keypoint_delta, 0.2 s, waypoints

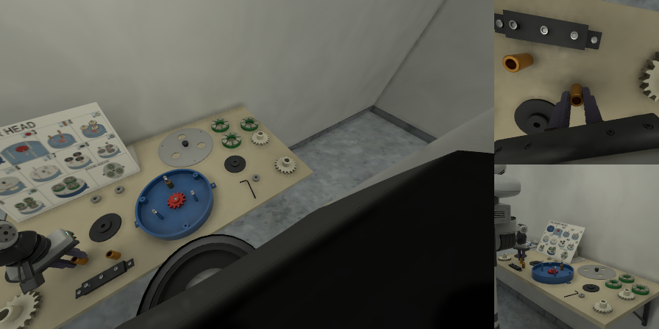R -515 568 78, 0 100 0, -59 0 -81, 20. Base. Camera 602, 0 79 61, 100 0 0

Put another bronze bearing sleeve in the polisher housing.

R512461507487501483511501516 B500500500
